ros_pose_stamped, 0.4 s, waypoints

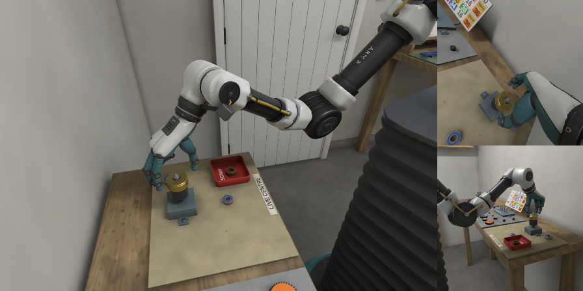R 566 -305 113, 0 0 -100, 99 10 0, 79, tips 13 0 124, 24 94 126, 7 94 126, -10 40 60, -22 40 54. Base. Camera 659 123 492, -35 -73 -58, -88 47 -5
pose: {position: {x: 0.5658, y: -0.3054, z: 0.1127}, orientation: {x: 0.670, y: 0.743, z: 0.001, w: 0.001}}
gripper: {position: 0.0792}
thumb: {thumb_x: 0.0131, thumb_y: -0.0003, thumb_z: 0.1240}
index: {index_x: 0.0244, index_y: 0.0938, index_z: 0.1256}
middle: {middle_x: 0.0070, middle_y: 0.0940, middle_z: 0.1256}
ring: {ring_x: -0.0101, ring_y: 0.0403, ring_z: 0.0602}
little: {little_x: -0.0215, little_y: 0.0398, little_z: 0.0540}
base: {forward: 0.0000, left: 0.0000, turn_left: 0.000}

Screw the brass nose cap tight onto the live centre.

pose: {position: {x: 0.5660, y: -0.3067, z: 0.1685}, orientation: {x: 0.670, y: 0.742, z: 0.001, w: 0.001}}
gripper: {position: 0.0768}
thumb: {thumb_x: 0.0149, thumb_y: 0.0008, thumb_z: 0.1241}
index: {index_x: 0.0241, index_y: 0.0926, index_z: 0.1257}
middle: {middle_x: 0.0065, middle_y: 0.0926, middle_z: 0.1256}
ring: {ring_x: -0.0101, ring_y: 0.0405, ring_z: 0.0636}
little: {little_x: -0.0216, little_y: 0.0398, little_z: 0.0567}
base: {forward: -0.0001, left: -0.0001, turn_left: 0.000}
